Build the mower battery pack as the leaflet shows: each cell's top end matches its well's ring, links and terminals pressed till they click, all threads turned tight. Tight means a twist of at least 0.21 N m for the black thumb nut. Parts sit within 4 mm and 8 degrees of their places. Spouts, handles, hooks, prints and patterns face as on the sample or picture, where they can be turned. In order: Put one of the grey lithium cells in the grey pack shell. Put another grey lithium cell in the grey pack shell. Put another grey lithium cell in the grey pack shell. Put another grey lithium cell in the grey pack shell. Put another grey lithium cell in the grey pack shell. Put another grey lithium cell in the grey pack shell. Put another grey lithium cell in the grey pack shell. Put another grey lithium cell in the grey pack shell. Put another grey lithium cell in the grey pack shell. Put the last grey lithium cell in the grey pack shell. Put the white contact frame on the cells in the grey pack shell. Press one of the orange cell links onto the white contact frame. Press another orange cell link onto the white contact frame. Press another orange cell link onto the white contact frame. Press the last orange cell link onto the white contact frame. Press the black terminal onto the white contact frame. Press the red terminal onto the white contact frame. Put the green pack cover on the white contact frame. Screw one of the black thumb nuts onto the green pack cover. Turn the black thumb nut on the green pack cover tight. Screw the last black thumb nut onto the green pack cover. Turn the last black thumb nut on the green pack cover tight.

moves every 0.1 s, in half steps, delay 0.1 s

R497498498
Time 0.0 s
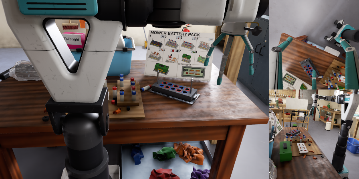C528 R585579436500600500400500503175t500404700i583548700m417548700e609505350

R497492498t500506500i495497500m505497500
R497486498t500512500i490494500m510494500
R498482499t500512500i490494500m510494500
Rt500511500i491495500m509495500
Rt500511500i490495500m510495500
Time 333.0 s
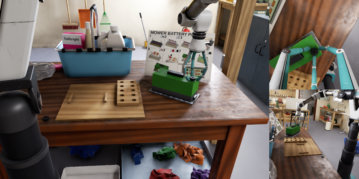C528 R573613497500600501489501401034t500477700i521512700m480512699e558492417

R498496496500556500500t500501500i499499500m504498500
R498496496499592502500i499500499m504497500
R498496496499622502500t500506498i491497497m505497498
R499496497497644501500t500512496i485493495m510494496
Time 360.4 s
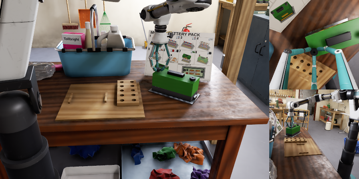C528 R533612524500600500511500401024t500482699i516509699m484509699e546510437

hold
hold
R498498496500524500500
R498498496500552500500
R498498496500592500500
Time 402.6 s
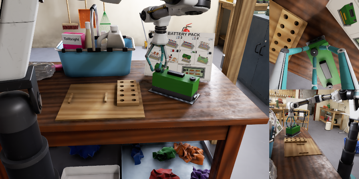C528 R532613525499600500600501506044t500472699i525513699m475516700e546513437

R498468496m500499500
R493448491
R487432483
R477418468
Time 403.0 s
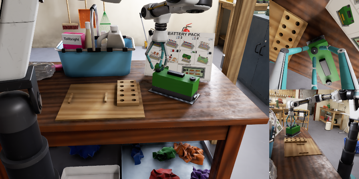C528 R532609524499600500600501506045t500471699i525514699m475515699e547511436

R469408454
R464406446
R463410445
R467426453
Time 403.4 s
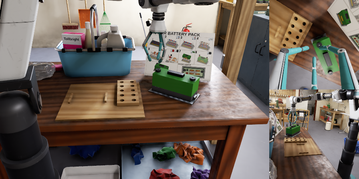C528 R528595518499600501600501506045t500471699i525514699m475515700e551505430

R475444464
R485464477
hold
R497492494
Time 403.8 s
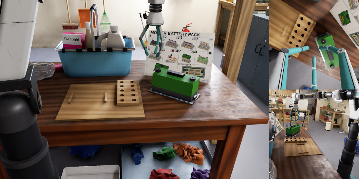C528 R524586513499600500600501506045t500471699i525514699m475515700e554500426

hold
hold
hold
hold
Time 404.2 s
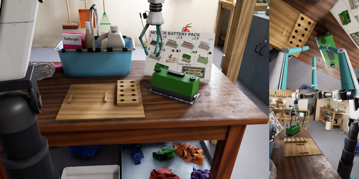C528 R524586512499600500600501506045t500471699i525514699m475515700e554500426

hold
hold
hold
hold
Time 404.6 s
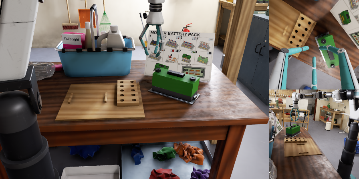C528 R524586512499600500600501506045t500471699i525514699m475515700e554500426

done
